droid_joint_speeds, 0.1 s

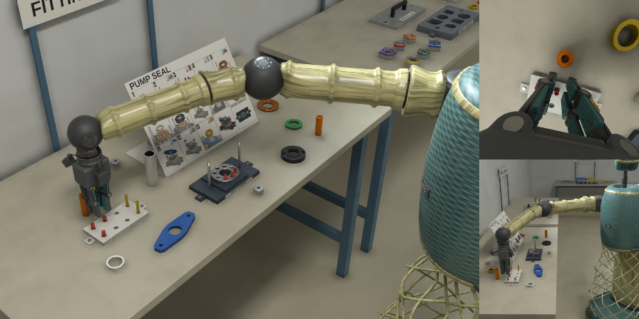R joints 93 12 76 41 102 83 -112, 1023 -99 57, 0 0 -100, -64 -77 0, 21. Torso joints 620. Base. Camera 632 1157 1112, 1 -81 -58, -100 -1 0

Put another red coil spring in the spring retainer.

[-0.05, -0.01, -0.01, 0.00, -0.01, -0.05, 0.01, 0.82, 0.000, 0.000, 0.000, 0.00]
